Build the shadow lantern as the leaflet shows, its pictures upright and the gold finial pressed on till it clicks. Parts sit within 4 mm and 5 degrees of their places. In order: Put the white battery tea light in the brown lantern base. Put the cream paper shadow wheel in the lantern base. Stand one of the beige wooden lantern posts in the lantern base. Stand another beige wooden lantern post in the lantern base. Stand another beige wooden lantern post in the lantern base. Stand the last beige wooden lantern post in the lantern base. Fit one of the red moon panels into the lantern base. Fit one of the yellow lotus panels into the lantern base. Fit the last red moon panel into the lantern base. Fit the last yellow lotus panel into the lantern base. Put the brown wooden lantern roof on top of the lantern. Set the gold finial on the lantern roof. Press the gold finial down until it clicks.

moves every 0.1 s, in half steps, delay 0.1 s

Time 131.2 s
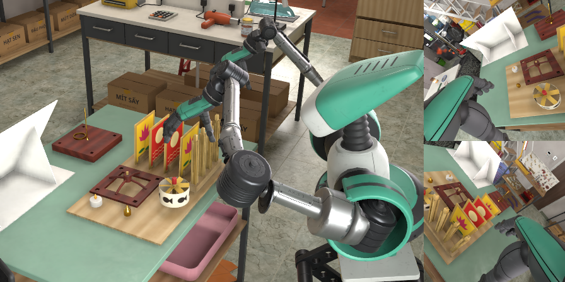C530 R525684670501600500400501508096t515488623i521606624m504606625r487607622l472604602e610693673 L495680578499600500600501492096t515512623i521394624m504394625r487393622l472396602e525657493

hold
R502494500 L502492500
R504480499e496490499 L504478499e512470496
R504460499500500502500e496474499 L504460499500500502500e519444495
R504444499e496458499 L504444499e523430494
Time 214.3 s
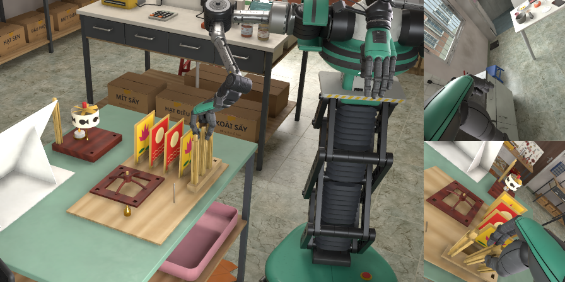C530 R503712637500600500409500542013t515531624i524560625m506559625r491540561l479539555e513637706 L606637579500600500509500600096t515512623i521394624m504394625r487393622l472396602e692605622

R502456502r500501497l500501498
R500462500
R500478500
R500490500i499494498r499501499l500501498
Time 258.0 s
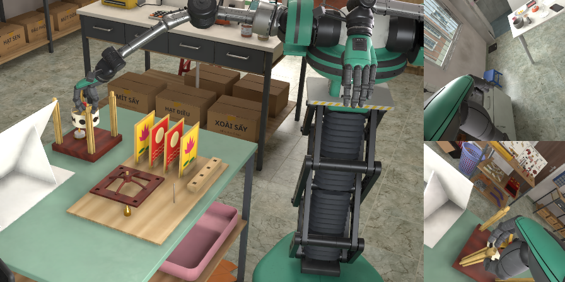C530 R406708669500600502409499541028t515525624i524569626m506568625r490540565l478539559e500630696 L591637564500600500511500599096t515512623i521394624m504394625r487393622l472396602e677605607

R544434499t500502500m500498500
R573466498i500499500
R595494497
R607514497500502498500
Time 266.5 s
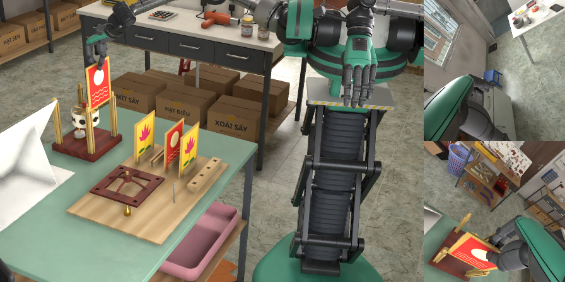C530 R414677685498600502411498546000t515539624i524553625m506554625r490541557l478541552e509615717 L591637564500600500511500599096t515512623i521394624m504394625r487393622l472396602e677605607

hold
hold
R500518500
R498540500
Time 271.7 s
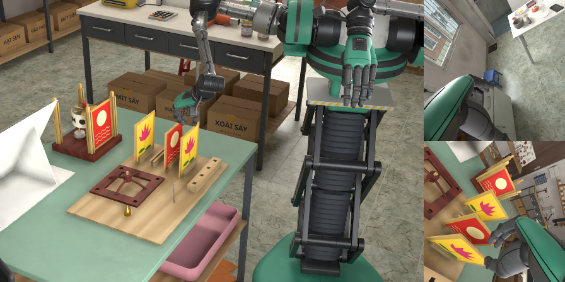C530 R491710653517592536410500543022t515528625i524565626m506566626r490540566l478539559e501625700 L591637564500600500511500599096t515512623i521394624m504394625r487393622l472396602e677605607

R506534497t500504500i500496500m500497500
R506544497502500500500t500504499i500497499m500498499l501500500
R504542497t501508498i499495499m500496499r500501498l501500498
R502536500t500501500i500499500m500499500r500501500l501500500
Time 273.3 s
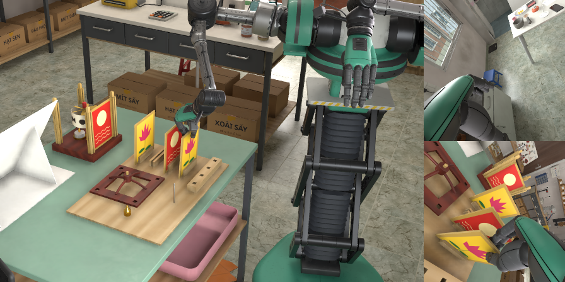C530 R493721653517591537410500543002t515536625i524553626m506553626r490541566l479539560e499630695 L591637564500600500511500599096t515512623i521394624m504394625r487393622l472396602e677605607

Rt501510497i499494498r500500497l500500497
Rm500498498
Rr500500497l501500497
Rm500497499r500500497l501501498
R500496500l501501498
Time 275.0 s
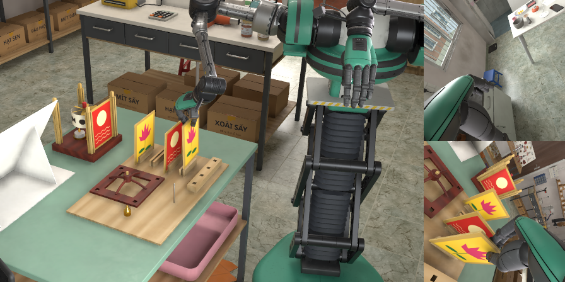C530 R493711653517591537410500543000t515538625i524552626m507554625r490542557l478541552e501626699 L591637564500600500511500599096t515512623i521394624m504394625r487393622l472396602e677605607

R500416500
R500400502
R495390505500496500500e521446531
R486390510500492500500e531424529
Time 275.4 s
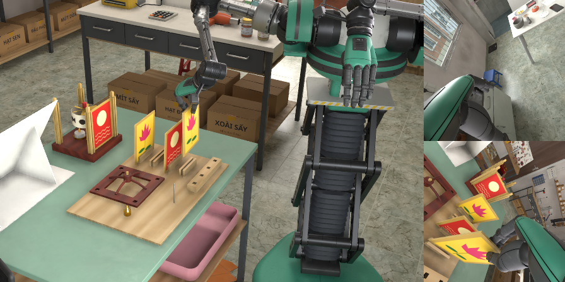C530 R492696653517591537410500543000t515538625i524552626m507554625r490542557l478541552e503622704 L591637564500600500511500599096t515512623i521394624m504394625r487393622l472396602e677605607

R471394519502486500500e544406535
R458404527500478500500e559402539
R441426536500470500500e563420548
R432446544500464502500t502508497m499496498
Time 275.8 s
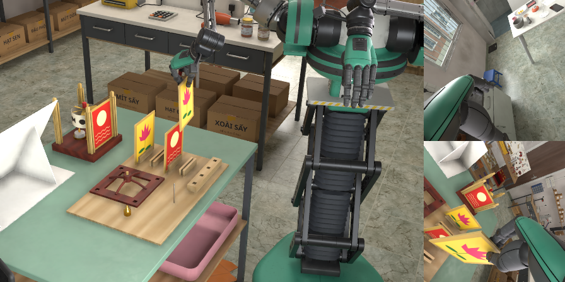C530 R487675656514591538406500534000t515538625i524552626m507554625r490542557l478541552e511604711 L591637564500600500511500599096t515512623i521394624m504394625r487393622l472396602e677605607

R425468549500462502500
R423482549500462502500e538514569
R423492549500462502500e526542573
R425496549501460504500e522558573
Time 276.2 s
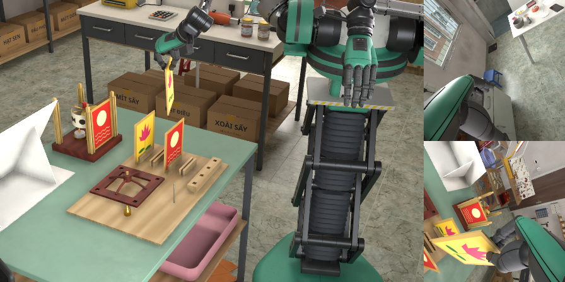C530 R472667666503591541400499509000t515538624i524552626m506554625r490542557l478541552e522599723 L591637564500600500511500599096t515512623i521394624m504394625r487393622l472396602e677605607

R425498551501460504500e527550566
R425498551498460502500e529540554
R425496549498462502500e526546546
R425496549499462504500e521548539
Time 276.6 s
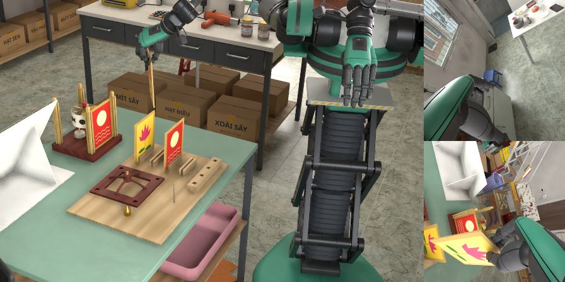C530 R456666676491591540402499481000t515538624i524552626m506554625r490542557l478541552e527608735 L591637564500600500511500599096t515512623i521394624m504394625r487393622l472396602e677605607

R425498549501460504500e517540532
R423498549500460502500
R423498549498462502500
R423498549498462502500
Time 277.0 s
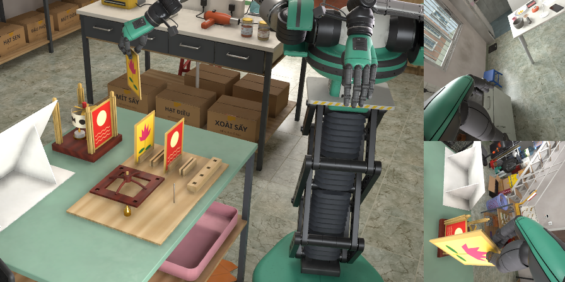C530 R440665686479591536411498455000t515538624i524552626m506554625r490542557l478541552e531616742 L591636564500600500511500599096t515512623i521394624m504394625r487393622l472396602e677605607

R423496549498460502500
R423496547498460502500
R423498549501460504500
R423498549501460504500
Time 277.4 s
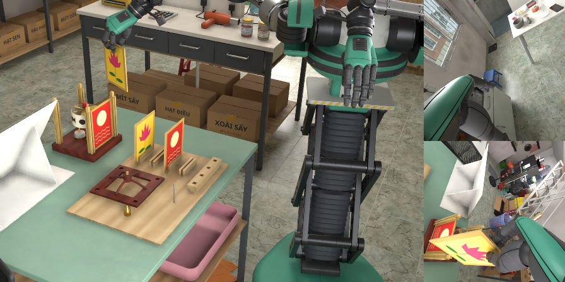C530 R425664696470591528426496433000t515538624i524552626m506554625r490542557l478541552e528622742 L591637564500600500511500599096t515512623i521394624m504394625r487393622l472396602e677605607

R423500551500462502500
R429508546500464502500
R452526530501474504500
R478536514
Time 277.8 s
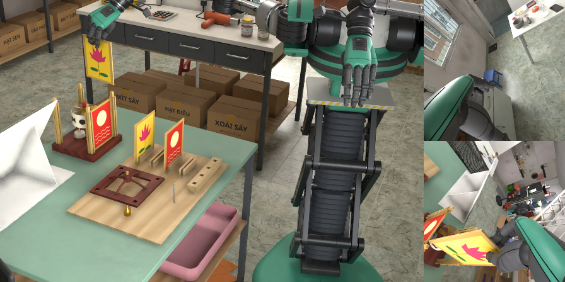C530 R409665706463591519446496416000t515538624i524552626m506554625r490542557l478541552e519632735 L591637564500600500511500599096t515512623i521394624m504394625r487393622l472396602e677605607

R497526505502498502500
R503510504
hold
hold
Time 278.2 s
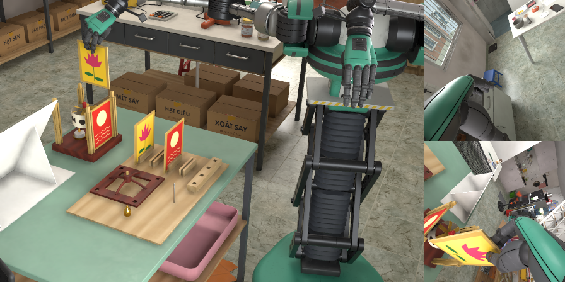C530 R406670707461591517451495413000t515538624i524552626m506554625r490542557l478541552e516636733 L591637564500600500511500599096t515512623i521394624m504394625r487393622l472396602e677605607

hold
hold
R500498502
R500498502
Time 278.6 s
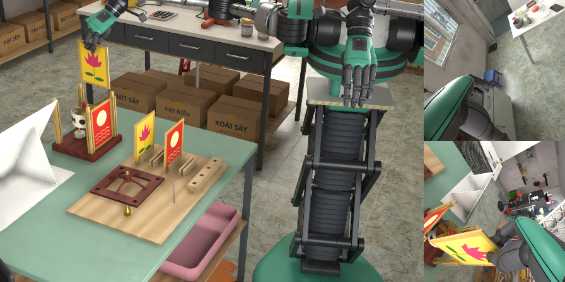C530 R406670707461590517451495413000t515538624i524552626m506554625r490542557l478541552e517636733 L591637564500600500511500599096t515512623i521394624m504394625r487393622l472396602e677605607

hold
hold
R500504500498494498500
R500506498496490499500
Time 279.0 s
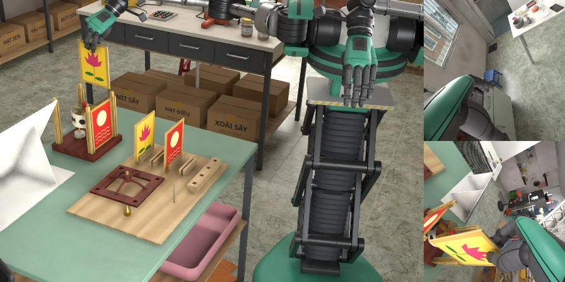C530 R406670708461590517451495413000t515538624i524552626m506554625r490542557l478541552e516636733 L591637564500600500511500599096t515512623i521394624m504394625r487393622l472396602e677605607

R500504498496492499500
hold
hold
hold
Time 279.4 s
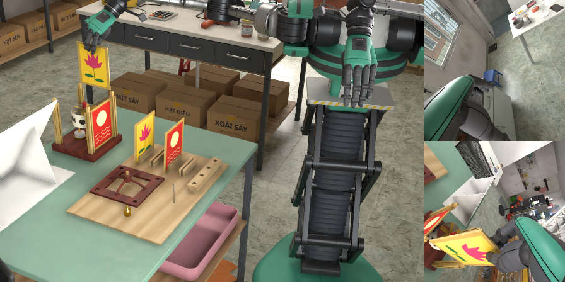C530 R406671707461591513455494411000t515538624i524552626m506554625r490542557l478541552e515637732 L591637564500600500511500599096t515512623i521394624m504394625r487393622l472396602e677605607

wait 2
R500502500
R500518500
R500534500
R500534502
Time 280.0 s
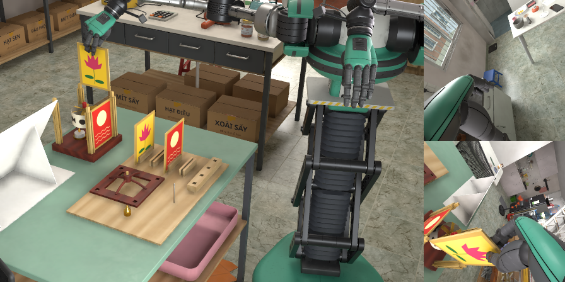C530 R406673707461591513455494411000t515538624i524552626m506554625r490542557l478541552e515638732 L591637564500600500511500599096t515512623i521394624m504394625r487393622l472396602e677605607

R500522500
hold
R502502500
hold
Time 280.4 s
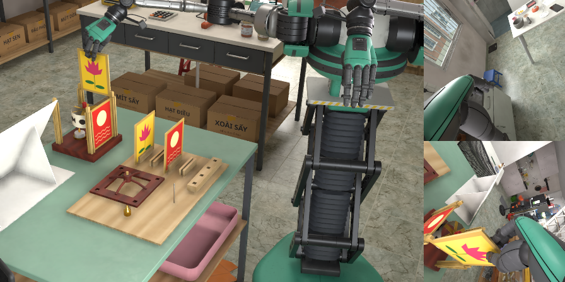C530 R406677707461591513455494411000t515538624i524552626m506554625r490542557l478541552e516640732 L591637564500600500511500599096t515512623i521394624m504394625r487393622l472396602e677605607

hold
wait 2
R500518500
R500540500
R500568500
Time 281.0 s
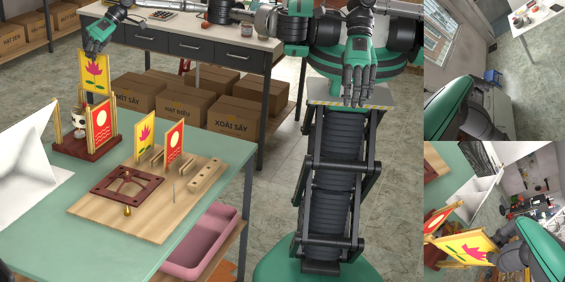C530 R406679707461591513455494411000t515538624i524552626m506554625r490542557l478541552e516641732 L591637564500600500511500599096t515512623i521394624m504394625r487393622l472396602e677605607

R500588500
R500600502
R500602502
R502602500
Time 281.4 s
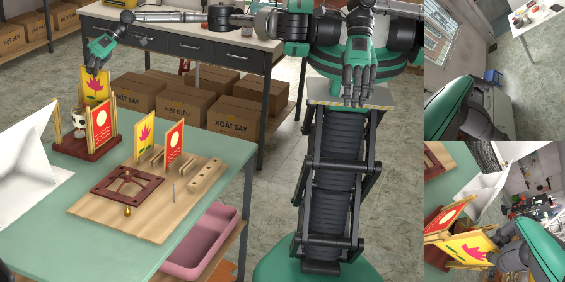C530 R406695707461591513455494411000t515538624i524552626m506554625r490542557l478541552e516648731 L591637564500600500511500599096t515512623i521394624m504394625r487393622l472396602e677605607

R502596498
R502572500
R500546500
R500520500
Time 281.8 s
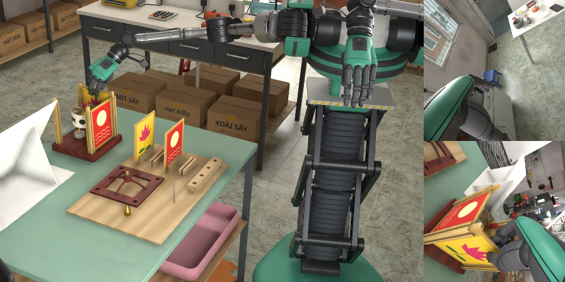C530 R406714707461591513455494411000t515538624i524552626m506554625r490542557l478541552e515657727 L591637564500600500511500599096t515512623i521394624m504394625r487393622l472396602e677605607

hold
hold
hold
Rt500506498i499497499m500498499
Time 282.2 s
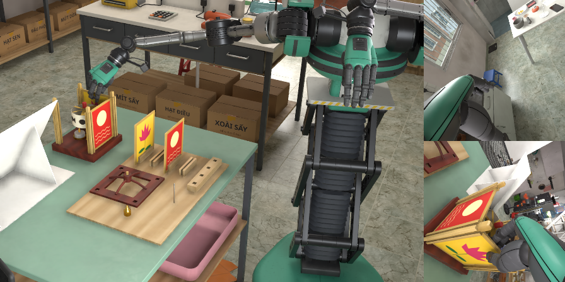C530 R406717707461591513455494411000t515538624i524552626m506554625r490542557l478541552e515658726 L591637564500600500511500599096t515512623i521394624m504394625r487393622l472396602e677605607

Rt500502500i500499500m500499500
Rt500499500i500501500m500501500
Rt500499500i500501500m500501500
Rt500498500i500502500m500502500
Rt501498500i500503500m500503500
R500500500t501494500i500507500m500506500r500500501l500500501
Rt500496500i500508499r500500502l500500503
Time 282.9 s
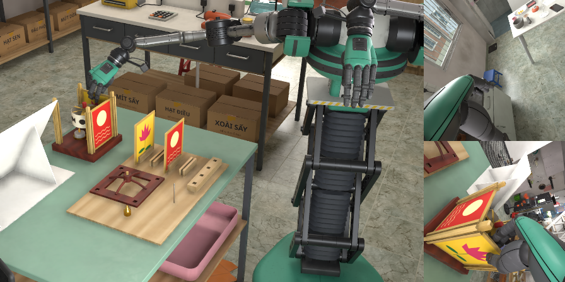C530 R406717707461591513455494411005t514535624i524555626m506556625r490542557l478541552e515658726 L591637564500600500511500599096t515512623i521394624m504394625r487393622l472396602e677605607

Rm500504500r501497504
Ri500503500r500499506l501498505
R500496500
R500482500r500501503l500500502
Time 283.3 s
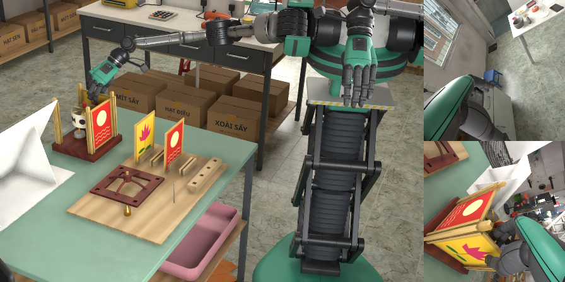C530 R406717707461591513455494411015t515532624i524562625m506561625r490540562l478541556e515658726 L591637564500600500511500599096t515512623i521394624m504394625r487393622l472396602e677605607

R500460500r500500502l500500502
R500430500r500500502
R504408499500502498500t501498500i500502500m500503500e507450527
R518410489498512498500t501497500i500503500m500504500
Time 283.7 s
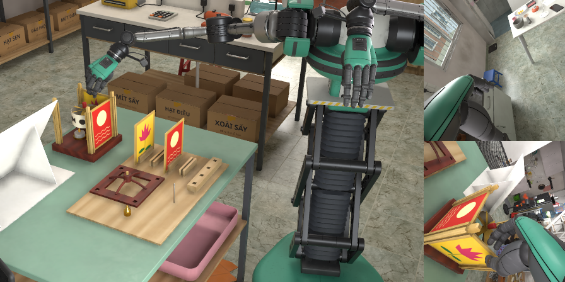C530 R406709707461591513455494411016t514531624i524562626m506562625r490540565l478540559e516655728 L591637564500600500511500599096t515512623i521394624m504394625r487393622l472396602e677605607

R537428478493522497500
R553458465491530495500
R560486460489536494500t500499500
R564504455489540494500
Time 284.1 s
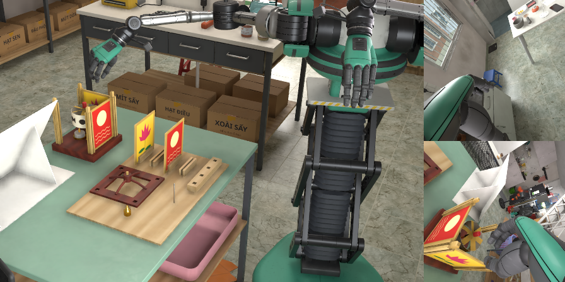C530 R412695703465592515443492418022t515529624i524565626m506565625r490540566l478540560e522644738 L591637564500600500511500599096t515512623i521394624m504394625r487393622l472396602e677605607

R566510455487540494500
R566510455487538494500e521450515
R566510455487538492500e518480513
R566508455489540492500e516508514
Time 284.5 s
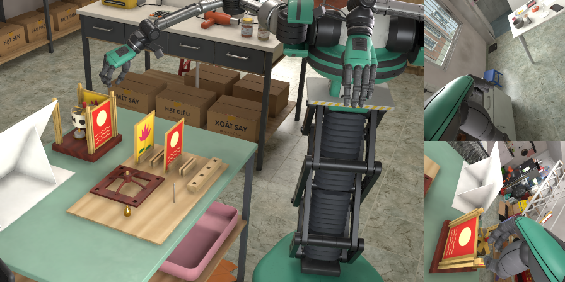C530 R426697695472595517423489437022t515528624i524565626m506566625r490540566l478540560e528631743 L591637564500600500511500599096t515512623i521394624m504394625r487393622l472396602e677605607

R564508459489542494500e514522512
R562508459489542494500
R562508459489540494500
R564508457489540494500
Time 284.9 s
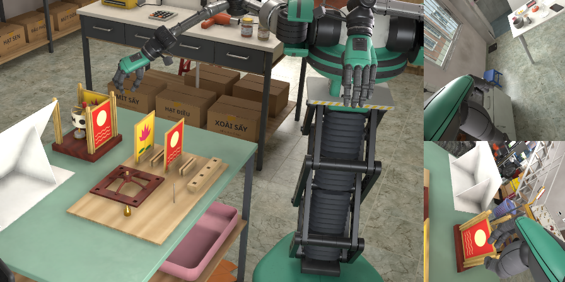C530 R439698686481597516408488462022t515528624i524565626m506566625r490540566l478540560e531634745 L591637564500600500511500599096t515512623i521394624m504394625r487393622l472396602e677605607

R564508457489540494500
R564510457489540494500
R564510459489540492500e481526485
R564510459490538491500
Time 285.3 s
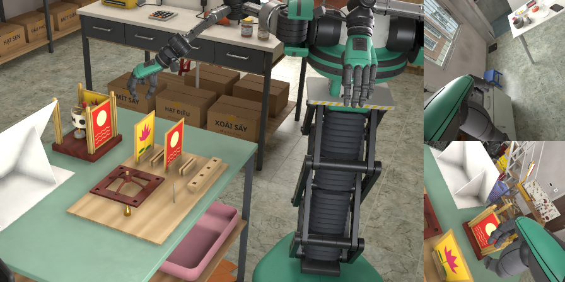C530 R453700677488599512401489490022t515528624i524565626m506566625r490540566l478540560e529638745 L591637564500600500511500599096t515512623i521394624m504394625r487393622l472396602e677605607

R564510457490538491500
R566510457491540493500
R566510457489540492500
R566514459489540492500
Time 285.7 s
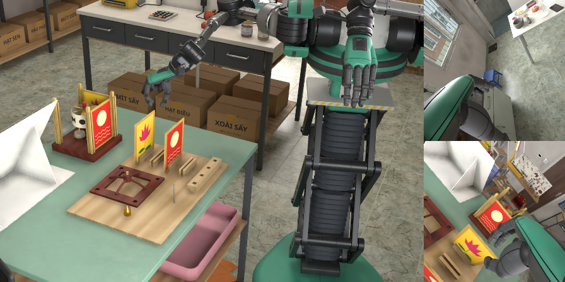C530 R466702668494600506402493518022t515528624i524565626m506566625r490540566l478540560e524642740 L591637564500600500511500599096t515512623i521394624m504394625r487393622l472396602e677605607

R561520462490536491500e465522459
R542534473495526493500e472518468
R520542487e485514480
R506530497500504498500e492502491
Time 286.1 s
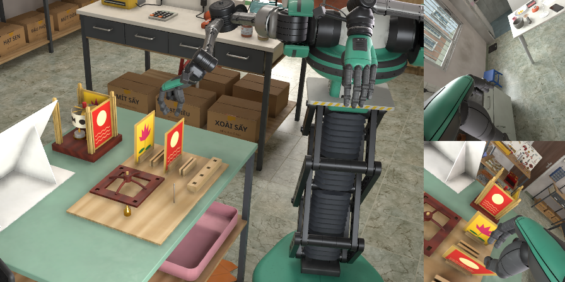C530 R478706660499600500409499541022t515528624i524565626m506566625r490540566l478540560e518646733 L591637564500600500511500599096t515512623i521394624m504394625r487393622l472396602e677605607

R502514500e498502498
hold
hold
hold
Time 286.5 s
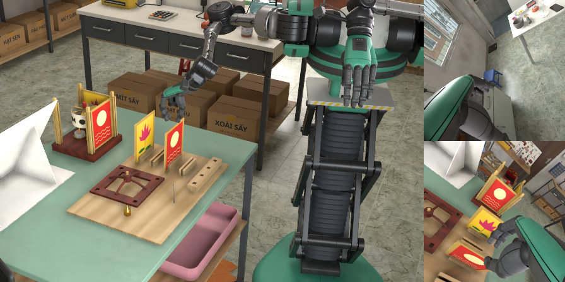C530 R478710660500600500410500543022t515528624i524565626m506566625r490540566l478540560e517647732 L591637564500600500511500599096t515512623i521394624m504394625r487393622l472396602e677605607

hold
R504514497
R507530495t500503500i500496500m500498500
R507540495t500505500m500496500
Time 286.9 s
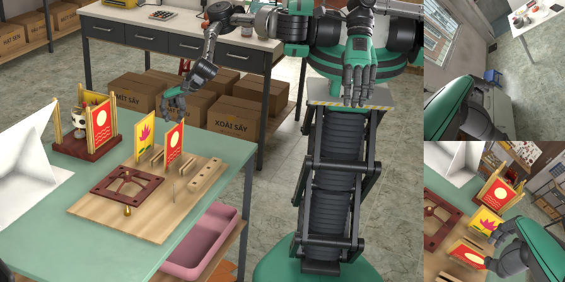C530 R479712660500600500409500543022t515528624i524565626m506566625r490540566l478540560e517647732 L591637564500600500511500599096t515512623i521394624m504394625r487393622l472396602e677605607

R503540495m500496500
R502534498t500504499i499497499m500499500r500500499
R502526500t500501500i500499500m500499500r500499500
Rr500499500
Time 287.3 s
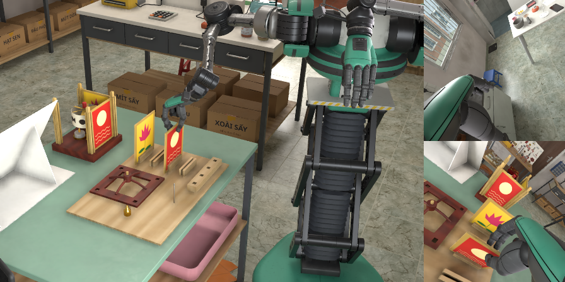C530 R480720659500600500410500543013t515534624i524561625m506562625r490540566l478540560e515647729 L591637564500600500511500599096t515512623i521394624m504394625r487393622l472396602e677605607

R500504502r500500501
hold
Rt500505500i500494500m500496500
hold
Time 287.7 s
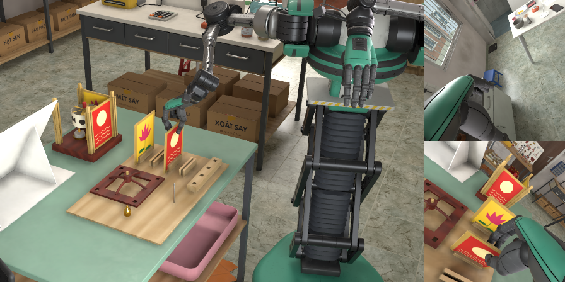C530 R480721659500600500410500543013t515533624i524561626m506561625r490540567l478540560e514647729 L591637564500600500511500599096t515512623i521394624m504394625r487393622l472396602e677605607

Rt500505500i500493499m500495500
Rt500505500i499493499m500495500
Rt500505500
Rt500500499i499499500m500495500
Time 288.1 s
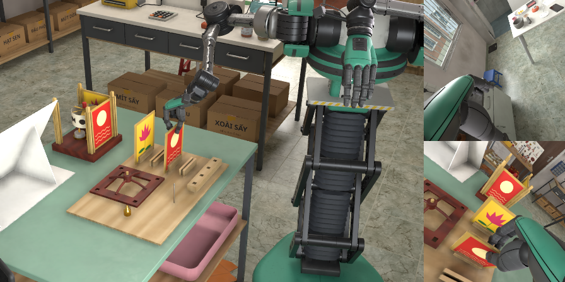C530 R480721659500600500410500543002t515538625i524554626m506555625r490540567l478540560e514647729 L591637564500600500511500599096t515512623i521394624m504394625r487393622l472396602e677605607

Rt500504499i499497499m500499500r500500499
Rt500509497i499495498m500498498r500500498l501500499
Rt501512497r500500497l501500497
Rr500500497
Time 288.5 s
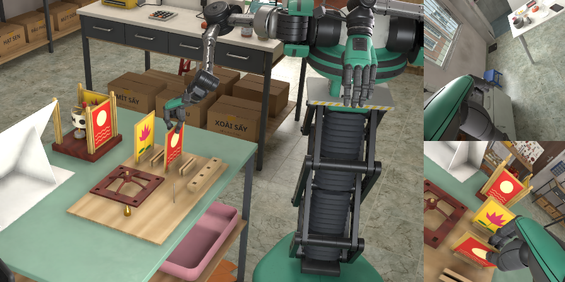C530 R480721659500600500410500543000t515538625i524553626m506554625r490540565l479540559e514647729 L591637564500600500511500599096t515512623i521394624m504394625r487393622l472396602e677605607

Rt501510497r500500497
Rt500509497i498494498m500497499r500500497l500500498
R500496500r500500497l500500498
R500488500
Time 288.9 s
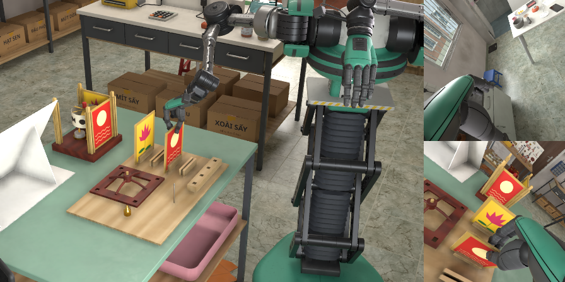C530 R480721659500600500410500543000t515539625i524554626m506555625r490540562l479540556e514647729 L591637564500600500511500599096t515512623i521394624m504394625r487393622l472396602e677605607

R500476500r500501497l500501498
R500460500
R502454500e510506513
R502458500r500501499l500501498e508504509
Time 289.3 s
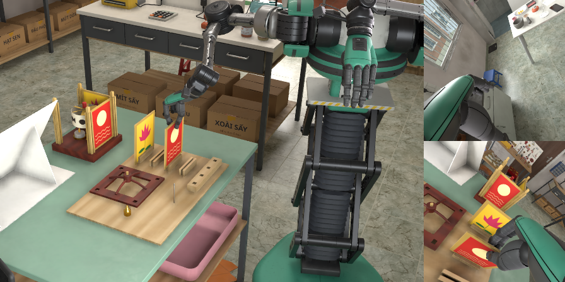C530 R480715659500600500409500543000t515539625i524554626m506555625r490541559l478541553e515646730 L591637564500600500511500599096t515512623i521394624m504394625r487393622l472396602e677605607

R500472500
hold
Rt502509497i499495498r499501499
R500500500
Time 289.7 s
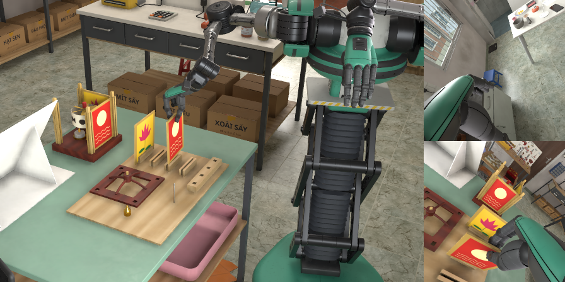C530 R480710659500600500410500543000t515539625i524553626m506555625r490541558l478542552e516647732 L591637564500600500511500599096t515512623i521394624m504394625r487393622l472396602e677605607

hold
R500492500
R500480500
R500472502
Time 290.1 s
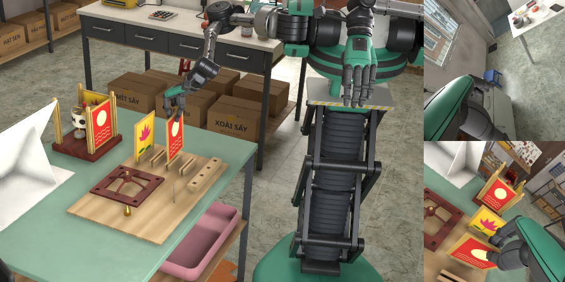C530 R480709659500600500409500543000t515539625i524553626m506555625r489542557l478542552e516647732 L591637564500600500511500599096t515512623i521394624m504394625r487393622l472396602e677605607

R500470502
R502476500
R502486500
hold
